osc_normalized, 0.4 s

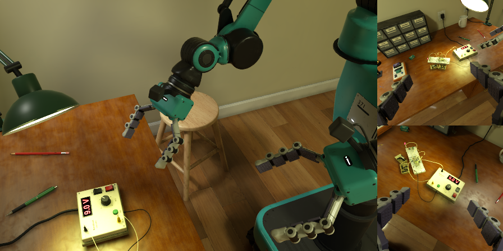R 737 -78 182, 63 23 -74, 34 -94 0, 116. L 605 208 303, 81 -30 -50, -32 -95 4, 116. Camera 842 470 753, -28 -69 -66, -93 36 1

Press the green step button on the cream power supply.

done
